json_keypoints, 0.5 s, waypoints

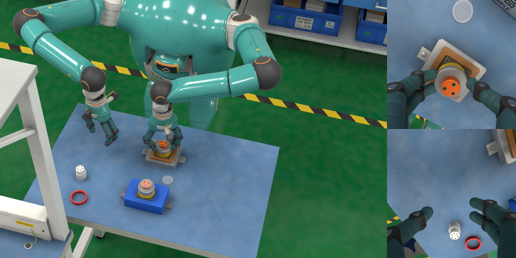R 507 -120 907, -1 1 -100, 40 92 0, 54, tips 0 -36 146, 12 35 147, -12 35 147. L 456 68 859, 0 1 -100, 50 -86 -1, 40, tips 0 29 145, 12 -28 146, -12 -29 147. Base. Camera 1608 408 2263, -66 -14 -74, -25 97 4
{"right": {"points": [508.1, -120.3, 1026.7, 492.6, -153.5, 906.6, 521.8, -85.7, 906.7], "thumb": [0.0, -36.3, 145.8], "index": [11.5, 34.6, 146.9], "middle": [-11.5, 34.6, 146.9]}, "left": {"points": [457.0, 66.7, 978.8, 471.6, 42.2, 858.4, 441.3, 94.3, 859.2], "thumb": [0.0, 29.3, 144.9], "index": [11.5, -27.5, 146.3], "middle": [-11.5, -28.6, 146.5]}, "base": [0.0, 0.0, 0.000]}

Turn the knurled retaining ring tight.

{"right": {"points": [508.3, -120.4, 1026.9, 492.4, -153.9, 906.8, 521.9, -85.8, 906.9], "thumb": [0.0, -36.6, 145.8], "index": [11.5, 34.5, 147.0], "middle": [-11.5, 35.0, 147.0]}, "left": {"points": [451.9, 65.2, 977.6, 441.5, 46.5, 857.4, 463.3, 86.3, 857.9], "thumb": [0.0, 5.8, 136.5], "index": [11.5, -8.3, 141.2], "middle": [-11.5, -8.0, 139.9]}, "base": [-0.1, 0.0, 0.000]}
